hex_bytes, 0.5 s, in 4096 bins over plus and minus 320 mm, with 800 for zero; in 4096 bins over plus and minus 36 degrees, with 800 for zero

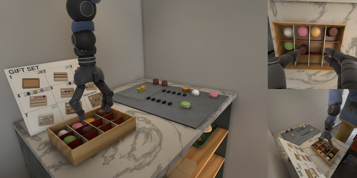R -170 264 583, -1 100 0, 71 0 70, 79, tips 0 -51 176, 15 50 178, -15 50 178. Base. Camera 1225, -2 30 95, 100 6 0

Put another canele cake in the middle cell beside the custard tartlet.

8BAB4180A7EF7FF9BC7A0800800800800800800800800800800800800
